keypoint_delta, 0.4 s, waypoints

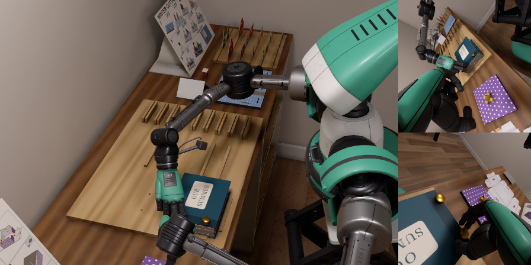R -61 1049 1026, 0 100 2, 16 2 -99, 29, tips 15 25 124, 24 69 125, 7 69 125, -10 40 66, -21 39 60. L -53 904 756, -28 96 9, -28 0 -96, 18, tips 17 -23 107, 17 -70 108, 6 -44 74, -10 -40 66, -21 -39 59. Base. Camera 1923, 0 60 80, 100 0 0

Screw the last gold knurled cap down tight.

R499500500468501475527500524t500503500i500502500m500496500l500500500 L500500499501501506498501497t500500500i501500500m500500500r500500499l500500499 B500500501
